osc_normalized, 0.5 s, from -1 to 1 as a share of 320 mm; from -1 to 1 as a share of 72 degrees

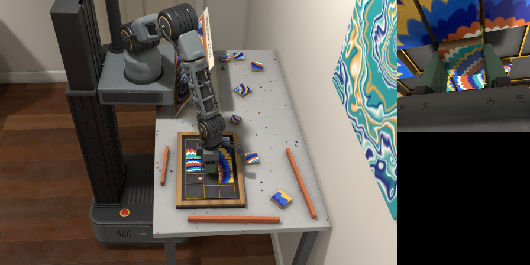R 316 -359 861, 0 0 -100, 3 -100 0, 50. Base. Camera 261 -1329 2007, 1 70 -71, 100 0 1

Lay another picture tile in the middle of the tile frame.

[0.000, 0.000, -0.029, 0.000, 0.000, 0.000, -0.39, 0.000, 0.000, 0.000]
